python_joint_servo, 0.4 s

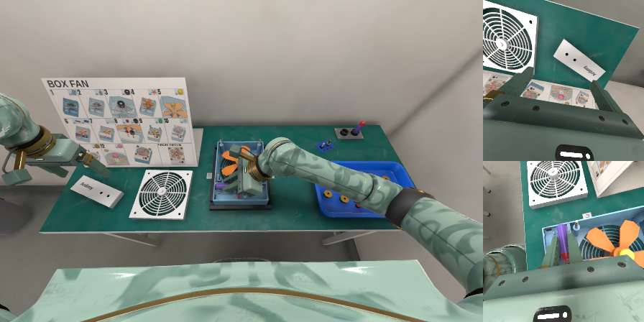R joints 44 28 -65 114 79 -72 -2, 372 37 75, 1 67 -74, 100 -1 0, 17. L joints 45 84 -46 116 112 -100 60, 386 430 142, 0 0 -100, 2 100 0, 110. Torso joints 293. Base. Camera 153 -1 563, 53 -1 -85, -2 -100 0
right.servo_j([0.776, 0.492, -1.137, 1.989, 1.375, -1.262, -0.027])
right.gripper.move(0.017)
left.servo_j([0.786, 1.461, -0.803, 2.017, 1.960, -1.752, 1.045])
left.gripper.move(0.110)
torso.move(0.293)
base.move(0.000, 0.000, 0.000)

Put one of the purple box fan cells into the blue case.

right.servo_j([0.761, 0.490, -1.141, 1.972, 1.361, -1.243, -0.051])
right.gripper.move(0.000)
left.servo_j([0.787, 1.460, -0.803, 2.016, 1.961, -1.753, 1.045])
